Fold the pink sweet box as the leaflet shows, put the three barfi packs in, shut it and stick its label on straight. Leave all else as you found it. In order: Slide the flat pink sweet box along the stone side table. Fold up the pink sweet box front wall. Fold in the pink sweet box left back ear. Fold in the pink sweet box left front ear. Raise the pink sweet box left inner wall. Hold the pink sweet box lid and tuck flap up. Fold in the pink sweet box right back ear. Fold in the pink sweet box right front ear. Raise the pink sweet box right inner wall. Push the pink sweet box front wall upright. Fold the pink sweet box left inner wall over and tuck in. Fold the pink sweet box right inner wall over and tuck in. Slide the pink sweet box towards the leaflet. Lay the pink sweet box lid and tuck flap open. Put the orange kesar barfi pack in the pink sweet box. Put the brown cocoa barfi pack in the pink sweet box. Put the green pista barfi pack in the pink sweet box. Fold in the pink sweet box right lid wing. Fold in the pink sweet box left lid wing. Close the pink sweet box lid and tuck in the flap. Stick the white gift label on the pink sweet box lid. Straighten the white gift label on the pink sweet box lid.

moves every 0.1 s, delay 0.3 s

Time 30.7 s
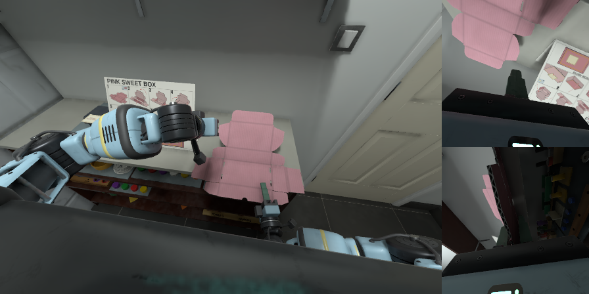C549 R541642325498500600500600500015e607601257 L491591351524569568403517516000e403571308 E509549

hold
hold
hold
hold
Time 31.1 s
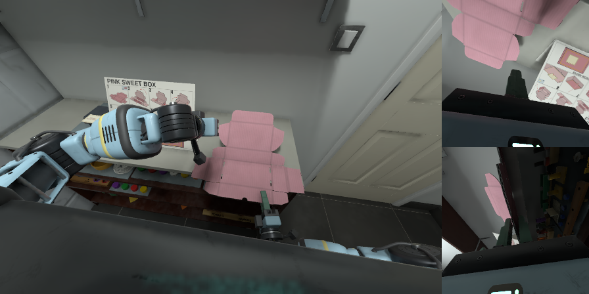C549 R540642317498500600500600500015e608603254 L491591351524569568403517516000e403571308 E509549

R500500500500500500485
hold
hold
hold
hold
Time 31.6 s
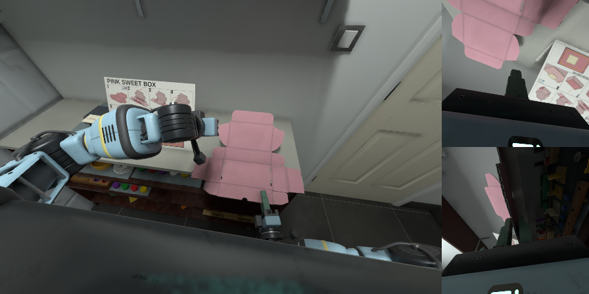C549 R540642317498500600500600500004e608603254 L491591351523569568403517516000e403571308 E509549

R501498501490501501500e507492503
R501495502478501503500
R501494502472500504500
R500496501470500505500e517477510
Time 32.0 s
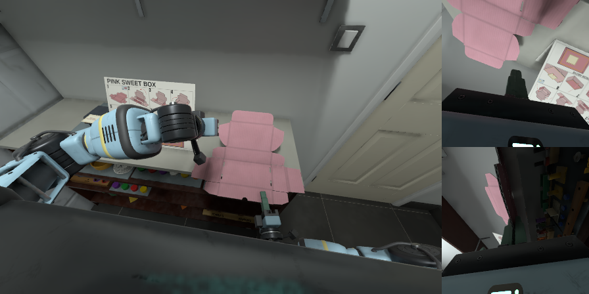C549 R540642317499506600499600494002e609602254 L491591351524569568403517516000e403571308 E509549

R500497502469500505500e513475515
R500497502469500505500
R501498503470500505500
R500499503470500504500 L500501501499500500500
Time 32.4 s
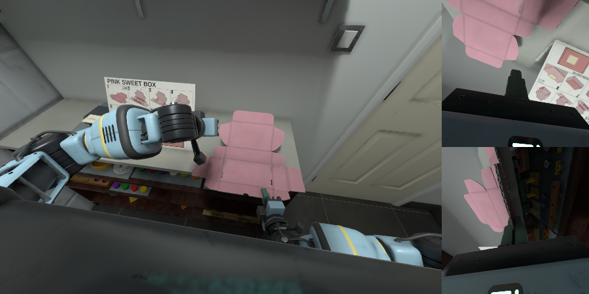C549 R541639318497547588492588453002e616592258 L491591351523569568403517516000e403571308 E509549

R501499503469500504500e502471522 L499513509496501498500
R501499503468501504500 L497527519492502495500
R501500503468501504500 L495535524489503494500
R501500504469501504500 L496536525489503493500
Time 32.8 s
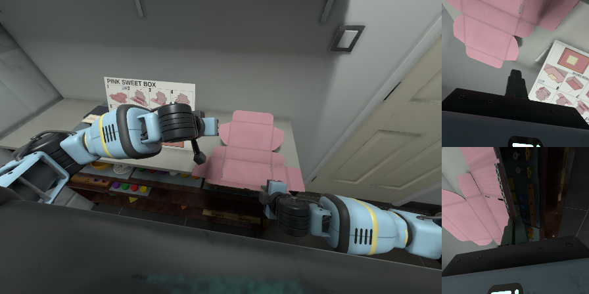C549 R541638320491579560488559420003e619581265 L490593352525571566403519516000e403572307 E509549

R501500504469501504500 L496536524489503493500e496507494
R501500504469501504500 L496535524490503493500e499505497
R501501503470501503500 L496535524490503494500
R500502503470501503500 L496535523490503494500
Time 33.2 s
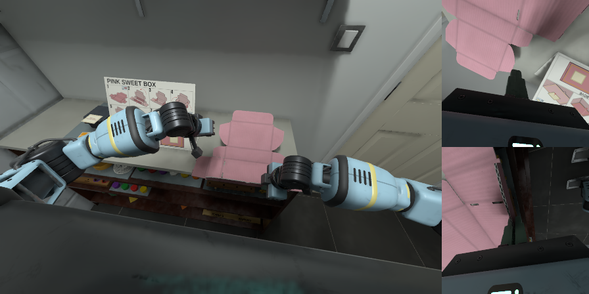C549 R541637321484597519485517403002e616572273 L489609363534578552406531516000e400576304 E509549

R500501504470501504500 L497522516493502495500
R500501503472500504500
R500501500490500500500 L500500500
R500500497513501497500
